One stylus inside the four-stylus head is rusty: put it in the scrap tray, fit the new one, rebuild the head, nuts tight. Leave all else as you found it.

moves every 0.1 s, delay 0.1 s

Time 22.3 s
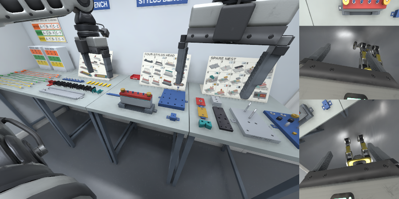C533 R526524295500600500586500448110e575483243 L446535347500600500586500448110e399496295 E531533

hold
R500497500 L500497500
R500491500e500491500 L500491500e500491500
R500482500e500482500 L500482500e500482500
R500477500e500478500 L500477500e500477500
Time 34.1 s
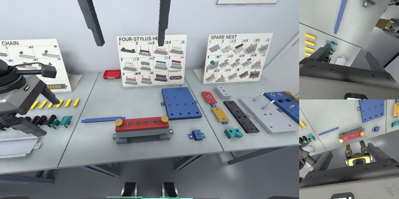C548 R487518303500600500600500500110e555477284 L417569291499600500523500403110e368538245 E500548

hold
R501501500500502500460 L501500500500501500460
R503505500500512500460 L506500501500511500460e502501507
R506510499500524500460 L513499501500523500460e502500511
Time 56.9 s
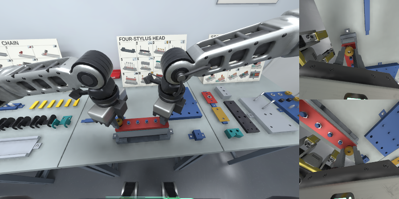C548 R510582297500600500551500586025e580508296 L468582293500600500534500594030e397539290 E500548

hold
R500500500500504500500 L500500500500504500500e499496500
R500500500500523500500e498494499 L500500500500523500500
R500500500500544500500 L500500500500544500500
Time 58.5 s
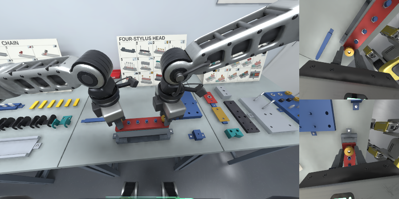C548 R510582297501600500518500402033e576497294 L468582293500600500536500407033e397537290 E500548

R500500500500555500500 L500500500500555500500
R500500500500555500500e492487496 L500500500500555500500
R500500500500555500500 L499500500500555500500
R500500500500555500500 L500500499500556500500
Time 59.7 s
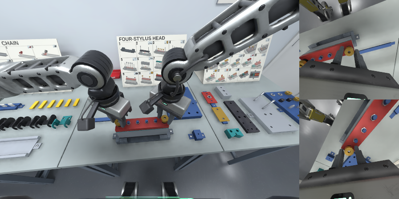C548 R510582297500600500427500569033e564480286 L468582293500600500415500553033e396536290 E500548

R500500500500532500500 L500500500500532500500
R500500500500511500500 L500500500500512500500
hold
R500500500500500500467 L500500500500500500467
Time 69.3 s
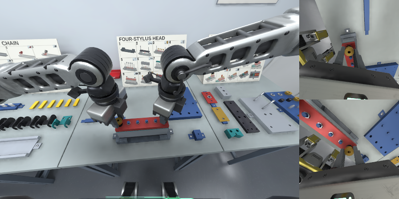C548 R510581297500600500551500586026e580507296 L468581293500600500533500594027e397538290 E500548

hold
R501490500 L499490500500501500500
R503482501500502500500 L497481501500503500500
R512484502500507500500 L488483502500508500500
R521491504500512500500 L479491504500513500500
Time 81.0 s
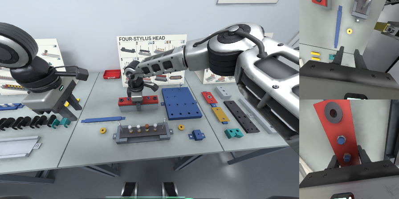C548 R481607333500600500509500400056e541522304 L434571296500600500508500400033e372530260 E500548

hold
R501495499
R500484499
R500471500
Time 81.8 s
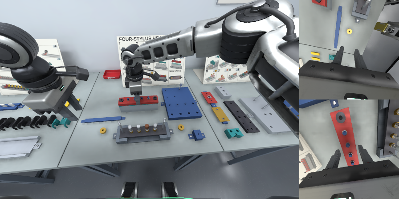C548 R482590333500600501509501400044e544513303 L435571296500600500509500400033e373530262 E500548

R533479517 L545500501
R542492523 L552500501
R545498524e528499499 L555500501
R546500523e526499498 L554500500
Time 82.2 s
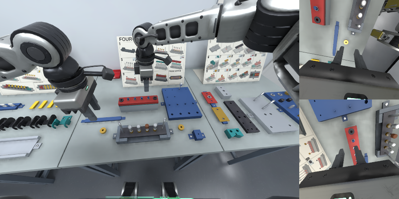C548 R495579340500600500509501400032e554508302 L453571296500600500508500400033e384532280 E500548

R545500524 L554500500
R545500524 L555500500e553496533
R545501524 L555499500e552487527
R545500524 L547506500e544486518
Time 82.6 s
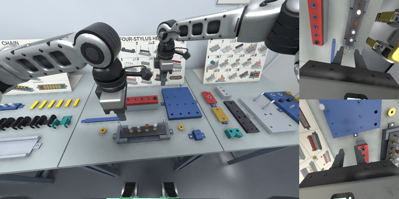C548 R514579350500600500509500400032e565508301 L477571296500600500509500400033e407531297 E500548

R545499523 L535518500e532497511
R544502522 L521526500
R542504523 L508527500
R533509518 L501520500
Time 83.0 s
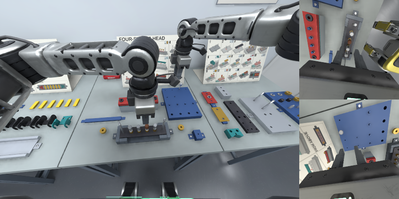C548 R534579360500600500509500400032e572512300 L493578296499600500509500400033e422530303 E500548

R517516509 L499509500
R506516504
hold
R500501500 L500500500
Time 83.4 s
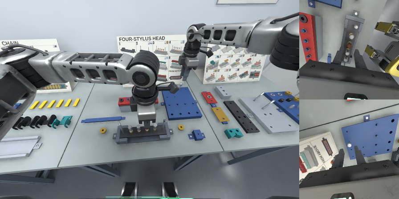C548 R544585365500600500509500400032e574517301 L493583296500600500508500400033e422533303 E500548

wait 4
R500500500
hold
hold
R499508499 L500508500
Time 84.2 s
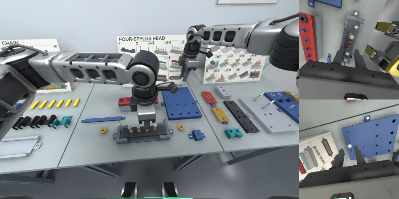C548 R544585365500600500509500400032e574517301 L493583296500600500508500400033e422533303 E500548

R499516499 L500516499
R499519499 L499519500
R499517500 L499517500
R499516499 L500516500
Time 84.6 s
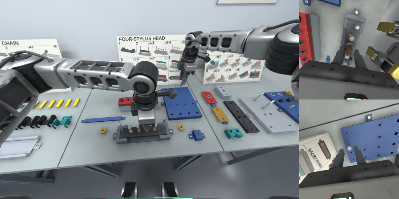C548 R543591365500600500509500400032e574520301 L493590295500600500508500400033e421536302 E500548

R500514500 L500514500
R500509500 L500509499
hold
hold
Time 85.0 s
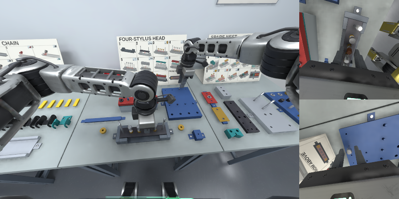C548 R543597365500600500509500400032e573523302 L493595295500600500508500400033e421539302 E500548

R500499500500500500468 L500499500500500500468
hold
hold
hold
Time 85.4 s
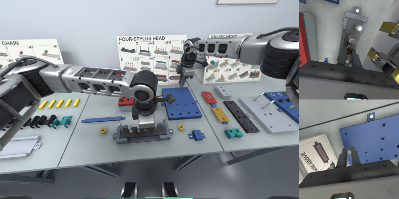C548 R543596365500600500509500400014e573523302 L493595295500600500508500400015e421539302 E500548

R500498500 L500499500
R500492500 L500492500
R500485500 L500485500
R500481500 L500481500
R500480500 L500480500
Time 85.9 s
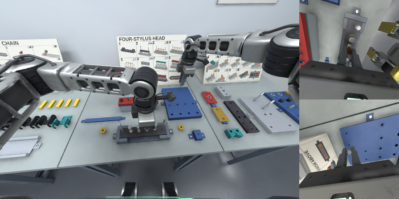C548 R543593365500600500509500400014e573521301 L493591295500600500508500400015e421537302 E500548

R500478500 L500478500
R500476500 L500476500
R500476500 L500476500
R500479500 L500479500
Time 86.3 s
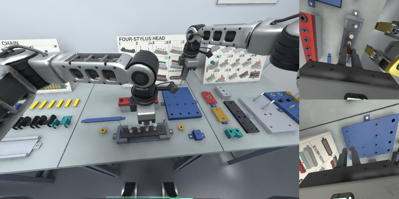C548 R543583365500600500509500400014e574516301 L493582295500600500508500400015e421532303 E500548

R500487500 L500488500
hold
hold
hold
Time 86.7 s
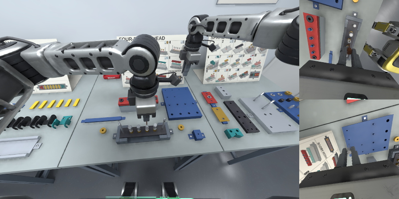C548 R543577365500600500509500400014e574514300 L493576295500600500508500400015e422529303 E500548

L500488500
R500498500 L500475501e500484500
R500488500 L495465505501502502500e499475499
R499476498 L487464511503506504500e494466495
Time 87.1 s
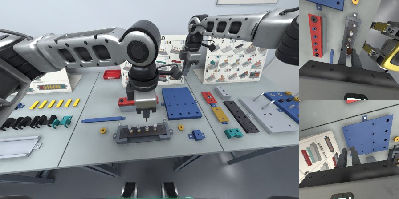C548 R543577365500600500509500400014e574514300 L493569296500600500508500400015e422526303 E500548

R494466492 L475477523507512506500e485470491
R489463484e503476491 L464493534509517509500e476476488
R480471473 L459500539510519510500e474485487
R473486462 L459501539511520510500e473494487
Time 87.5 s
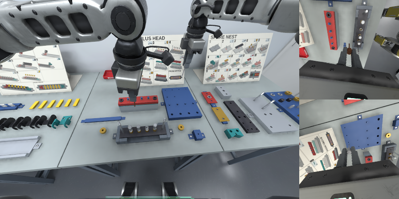C548 R540562360500600501509501400014e575506298 L481561307490599512487511401015e416514299 E500548

R471495458 L460501539512520511500
R470499458 L460501539512520511500
R469500458 L460501539512520510500
R469501457 L460501540512520510500
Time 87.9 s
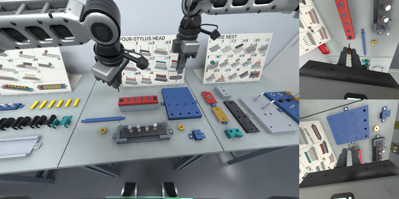C548 R527560342500600501509501400014e579498293 L463561325482593532456522413015e404513293 E500548

R469500457 L461501540512519511500
R470500457e491487497 L464502541511519511500
R469500458e488486497 L467506542511520510500
R469501458 L471511544511520510500
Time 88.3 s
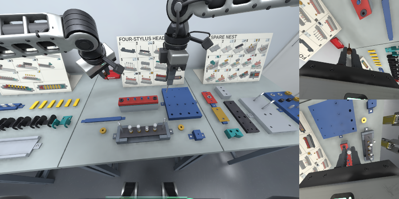C548 R513560323500600501509501400014e577494291 L447562342481583552430526434015e392516286 E500548

R469501457 L476516546511518509500
R470500458 L481520546511517509500
R471502459 L484523546510517508500
R473506462 L487524546510517508500
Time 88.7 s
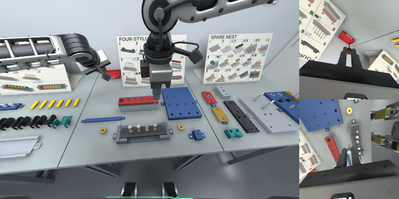C548 R500561305500600501509501400014e570488291 L437569362487571569412523459015e386522281 E500548

R483516475e480496502 L487524546510517508500
R492525490 L488524545509517508500
R498528498 L489525545509517508500
R500524500 L489525545510516508500
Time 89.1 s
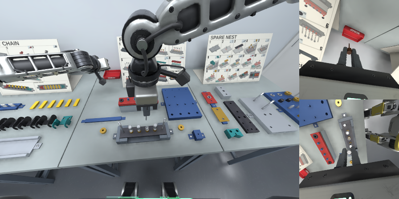C548 R493569296500600500509500400014e561487292 L430580382497561580402515485015e388528283 E500548

R501514500 L489524544509516508500
R500504500 L490523541508516507500
L492519533507513506500
L494513524506509504500
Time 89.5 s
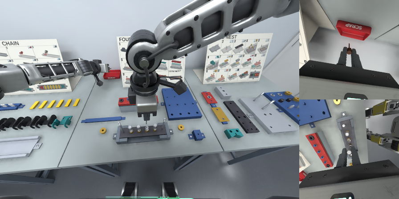C548 R493574295500600500509500400014e560490294 L425590401510550586401503510015e395535289 E500548

L498507513503505502500
hold
hold
hold
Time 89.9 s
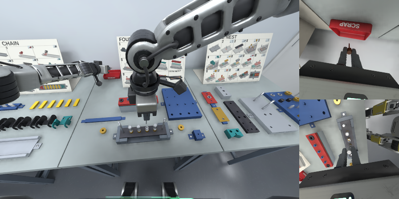C548 R493574295500600500509500400014e560490294 L424592405514547587401500516015e401537293 E500548

hold
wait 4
R500508500500500499500 L501510503
R500516500500500498500 L502519505
R500518501499500498500 L502522505
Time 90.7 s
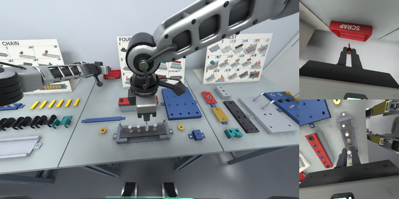C548 R493576295501600500509500400014e559491294 L424595406514548587401500516015e402538294 E500548

R500516501500500499500 L501519503
R501515500500500499500 L500517500
R500513499 L499515499
R500510500 L500509499
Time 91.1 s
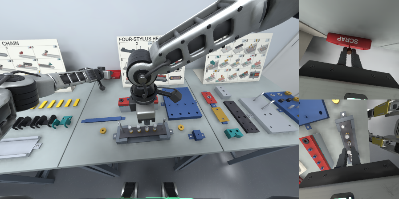C548 R494583296503600500509499400014e556494296 L425603407514548587401500516015e407545295 E500548

R500508500
R500508500
R500510500
R500513500
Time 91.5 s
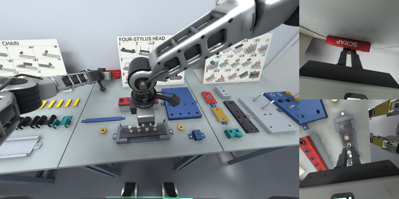C548 R494587296503600500509499400014e555496298 L425604407514547587401500516015e407547295 E500548

R500515500
R500515500e494504502
R500513501
R500508501
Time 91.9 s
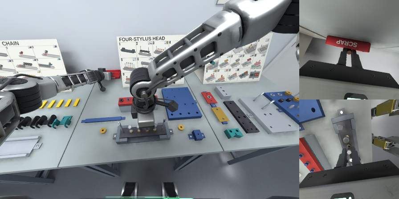C548 R494594296503600500509499400014e552499299 L425605407514547587401500516015e407547295 E500548

R500503500
hold
hold
R500500500500500500516 L500501500500500500518
hold
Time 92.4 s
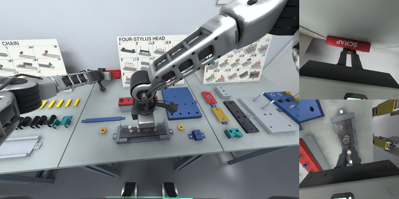C548 R494595296503600500509499400014e552499299 L425605407514547587401500516015e407547295 E500548

hold
hold
R500494500 L500494497
R500484500 L499484492
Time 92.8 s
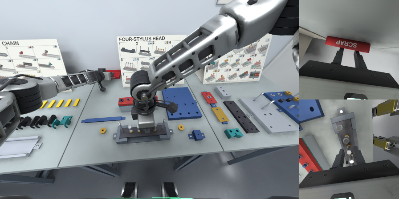C548 R494595296503600500509499400030e552499299 L425605407514547587401500516033e407548295 E500548

R500471500 L498475486
R500460500 L498470483499499500500
R503455500500492501512 L502469479497496498500
R509456501500477502500 L508470473495490494500
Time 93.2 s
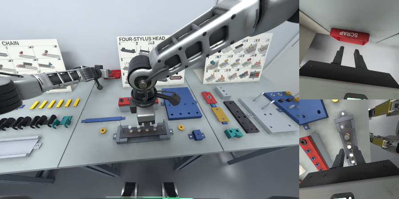C548 R494583296503600500509500400030e556494296 L424595402513547587401500515033e397542290 E500548

R521467503500466502500 L515473469491484491500
R537485507500463501500e545506492 L520477467488480489500
R547498509499462500500e550512490 L524480466487477488500
R550501508499461500500e551515486 L525482464486476488500
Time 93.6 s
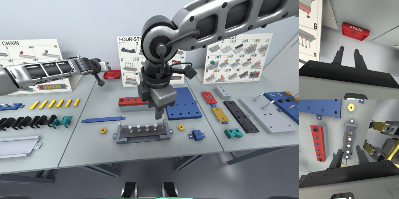C548 R503569297500600501550501414042e572492292 L430583389501557582401512493033e390534285 E500548

R549501508500461500500 L526484464486476488500
R549503508500461499500 L526486465486476488500
R542513507500461499500 L528490466486476487526
R530528505500462499500 L530493466486476487500e522490516
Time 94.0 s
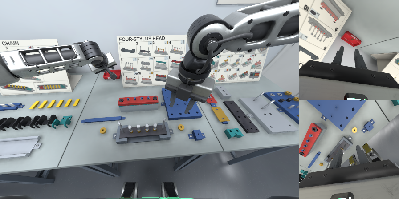C548 R525570301500600500590501456042e594500285 L440576373486573567414524455033e394530289 E500548

R517540503500467499500 L531495466486476488500
R507544501500475499500e501519507 L532498468486476488500
R501542501500485500500 L533501469486476487500
R499539500500494500500 L534503468486476487500
